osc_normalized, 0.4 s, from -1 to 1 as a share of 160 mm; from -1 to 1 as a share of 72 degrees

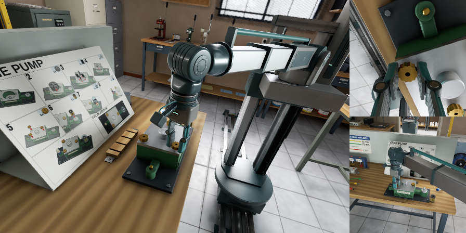R 703 -451 97, 0 1 -100, -30 -95 0, 25. Base. Camera 1087 -390 411, -85 -17 -51, -26 96 12

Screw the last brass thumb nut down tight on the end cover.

[-0.006, -0.004, -0.001, 0.002, 0.006, -0.656, 1.00, 0.000, 0.000, 0.000]
